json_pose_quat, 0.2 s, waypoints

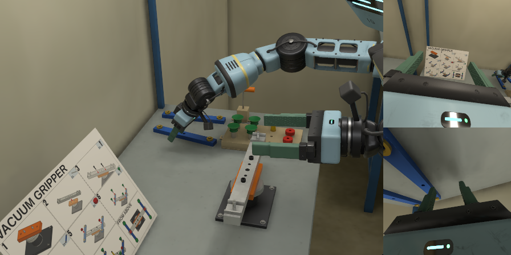R 761 -290 52, 48 -20 -86, 38 93 0, 56. L 472 370 437, 99 -15 -8, -16 -98 -9, 110. Base. Camera 487 1050 825, 14 -86 -48, -99 -14 -5
{"right": {"position": [0.761, -0.290, 0.052], "rotation": [0.263, 0.186, 0.945, -0.052], "gripper": 0.056}, "left": {"position": [0.472, 0.370, 0.437], "rotation": [0.021, 0.728, -0.092, 0.679], "gripper": 0.110}, "base": [0.000, 0.000, 0.000]}

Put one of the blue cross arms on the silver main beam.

{"right": {"position": [0.760, -0.290, 0.052]}}
